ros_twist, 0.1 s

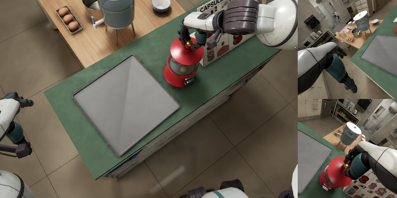R 722 122 262, -1 0 -100, 89 46 -1, 21, tips 21 37 152, 34 78 155, 8 78 154. L 492 696 326, 0 0 -100, -100 0 0, 119, tips 21 14 152, 30 -130 154, 6 -130 154. Camera 271 401 962, 34 -10 -93, -21 -98 3

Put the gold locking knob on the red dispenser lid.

right_twist: {linear: {x: 0.005, y: 0.002, z: -0.005}, angular: {x: -0.05, y: -0.01, z: -1.93}}
right_gripper: {position: 0.006}
right_thumb: {thumb_x: 0.000, thumb_y: 0.000, thumb_z: 0.000}
right_index: {index_x: 0.000, index_y: 0.000, index_z: 0.000}
right_middle: {middle_x: 0.000, middle_y: 0.000, middle_z: 0.000}
left_twist: {linear: {x: 0.001, y: -0.001, z: 0.000}, angular: {x: 0.00, y: 0.00, z: 0.00}}
left_gripper: {position: 0.119}
left_thumb: {thumb_x: 0.000, thumb_y: 0.000, thumb_z: 0.000}
left_index: {index_x: 0.000, index_y: 0.000, index_z: 0.000}
left_middle: {middle_x: 0.000, middle_y: 0.000, middle_z: 0.000}
